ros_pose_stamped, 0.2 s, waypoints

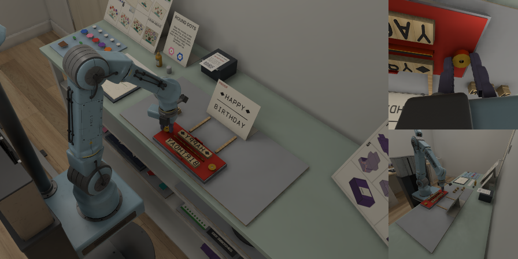R 392 -22 47, 0 -1 -100, -40 92 -1, 24. Camera -190 -774 1087, 46 49 -74, 73 -68 0
pose: {position: {x: 0.3921, y: -0.0215, z: 0.0473}, orientation: {x: -0.202, y: 0.979, z: -0.004, w: 0.001}}
gripper: {position: 0.0239}

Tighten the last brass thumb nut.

pose: {position: {x: 0.3871, y: -0.0224, z: 0.0473}, orientation: {x: 0.015, y: 1.000, z: -0.002, w: 0.004}}
gripper: {position: 0.0160}
